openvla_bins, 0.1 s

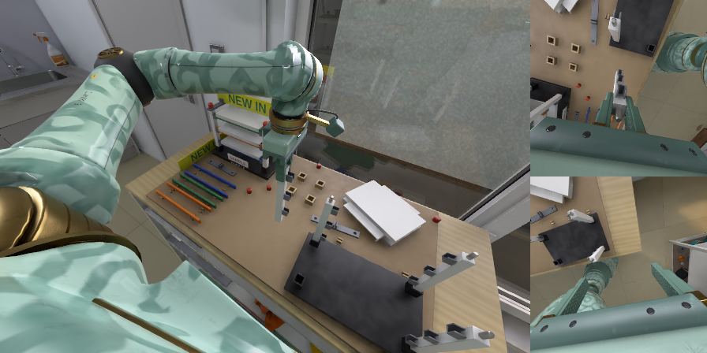R 410 169 156, 0 71 70, 82 40 -40, 110. L 42 -10 451, 0 70 71, -48 62 -61, 20. Base. Head 34 45. Camera 641, 0 -71 -71

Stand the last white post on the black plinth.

128 128 128 128 128 128 255 131 138 113 128 128 128 1 128 128 128 128 128
